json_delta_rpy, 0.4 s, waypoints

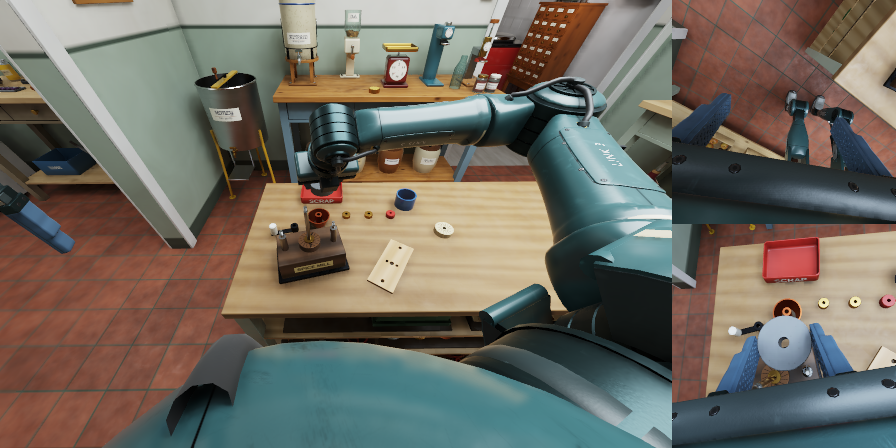R 507 -167 231, 60 -11 -79, -18 -98 0, 55. L 421 292 300, 0 0 -100, 0 -100 0, 110. Base. Head -23 46. Camera 104 -31 530, 64 -27 -72, -39 -92 0

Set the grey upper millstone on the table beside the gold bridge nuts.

{"right": {"position": {"x": 67.6, "y": -106.1, "z": -91.0}, "rotation": {"roll": 0.2, "pitch": -0.2, "yaw": -1.8}, "grip": 0.40}, "left": {"position": {"x": 0.0, "y": 0.0, "z": 0.1}}, "head": {"pan": 0.1, "tilt": 0.0}}
